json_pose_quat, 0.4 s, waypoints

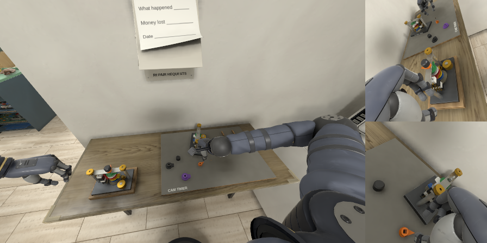R 442 -253 963, 0 0 -100, 99 -14 0, 17, tips 15 24 124, 15 69 126, 6 43 74, -10 40 66, -22 39 59. L 482 329 1044, 1 -7 -100, -20 98 -7, 18, tips 15 -30 124, 24 -63 126, 6 -63 125, -10 -40 66, -21 -39 60. Base. Camera 128 -30 1507, 71 -27 -65, -35 -94 0
{"right": {"position": [0.442, -0.253, 0.963], "rotation": [0.001, -0.757, -0.654, 0.000], "gripper": 0.017, "thumb": [0.015, 0.024, 0.124], "index": [0.015, 0.069, 0.126], "middle": [0.006, 0.043, 0.074], "ring": [-0.010, 0.040, 0.066], "little": [-0.022, 0.039, 0.059]}, "left": {"position": [0.482, 0.329, 1.044], "rotation": [0.001, -0.100, 0.994, -0.034], "gripper": 0.018, "thumb": [0.015, -0.030, 0.124], "index": [0.024, -0.063, 0.126], "middle": [0.006, -0.063, 0.125], "ring": [-0.010, -0.040, 0.066], "little": [-0.021, -0.039, 0.060]}, "base": [0.000, 0.000, 0.000]}

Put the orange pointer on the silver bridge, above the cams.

{"right": {"position": [0.440, -0.252, 0.888], "rotation": [0.000, -0.748, -0.664, 0.001], "gripper": 0.018, "thumb": [0.014, 0.024, 0.124], "index": [0.015, 0.070, 0.126], "little": [-0.021, 0.039, 0.059]}, "left": {"position": [0.483, 0.329, 1.044], "thumb": [0.015, -0.030, 0.125], "index": [0.024, -0.064, 0.126], "middle": [0.006, -0.064, 0.125]}}
